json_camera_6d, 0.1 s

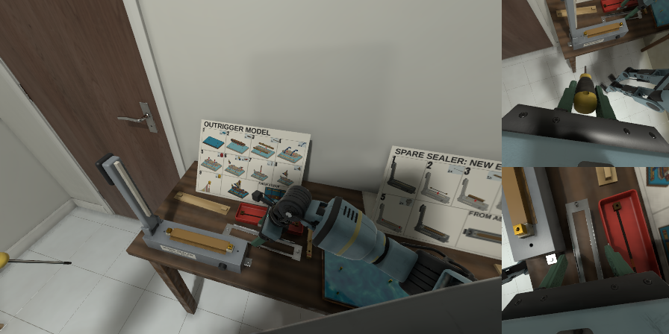R 27 214 658, -42 58 70, 32 -62 71, 70. L -436 133 289, 33 44 83, 71 46 -53, 33. Base. Head -10 41. Camera 642, 0 -75 -66
{"right": {"position": [0.027, 0.214, 0.658], "rotation": [-0.852, -0.518, -0.075, 0.317, -0.624, 0.715], "gripper": 0.070}, "left": {"position": [-0.436, 0.133, 0.289], "rotation": [0.622, -0.767, 0.160, 0.709, 0.464, -0.531], "gripper": 0.033}, "base": [0.000, 0.000, 0.000], "head": [-0.182, 0.715]}

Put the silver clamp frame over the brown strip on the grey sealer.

{"right": {"position": [0.027, 0.221, 0.662], "rotation": [-0.845, -0.529, -0.074, 0.325, -0.620, 0.714], "gripper": 0.062}, "left": {"position": [-0.436, 0.133, 0.289], "rotation": [0.622, -0.767, 0.160, 0.709, 0.464, -0.531], "gripper": 0.000}, "base": [0.000, 0.000, 0.000], "head": [-0.183, 0.714]}
